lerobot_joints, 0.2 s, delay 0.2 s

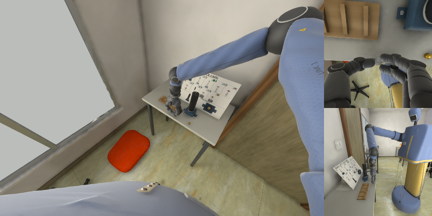R joints 105 3 -126 98 -54 10 -64, 706 109 33, 0 0 -100, -39 -92 0, 10, tips 0 -19 159, 15 14 160, -15 14 161. Torso joints 668. Base. Camera 133 22 723, 64 20 -74, 30 -95 0
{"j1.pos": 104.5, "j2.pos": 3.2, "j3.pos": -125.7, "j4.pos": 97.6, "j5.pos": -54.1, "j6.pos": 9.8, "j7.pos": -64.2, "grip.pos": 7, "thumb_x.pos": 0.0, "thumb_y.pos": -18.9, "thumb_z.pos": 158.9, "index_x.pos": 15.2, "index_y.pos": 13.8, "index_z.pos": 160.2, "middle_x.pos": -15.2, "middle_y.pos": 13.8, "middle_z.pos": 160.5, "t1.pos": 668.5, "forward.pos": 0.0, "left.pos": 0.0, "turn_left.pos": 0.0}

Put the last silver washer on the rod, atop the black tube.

{"j1.pos": 111.0, "j2.pos": 7.5, "j3.pos": -123.8, "j4.pos": 102.1, "j5.pos": -56.3, "j6.pos": 14.0, "j7.pos": -64.5, "grip.pos": 0, "thumb_x.pos": 0.0, "thumb_y.pos": -12.6, "thumb_z.pos": 155.0, "index_x.pos": 15.2, "index_y.pos": 7.9, "index_z.pos": 157.2, "middle_x.pos": -15.2, "middle_y.pos": 7.8, "middle_z.pos": 157.5, "t1.pos": 667.9, "forward.pos": 0.0, "left.pos": 0.0, "turn_left.pos": 0.0}
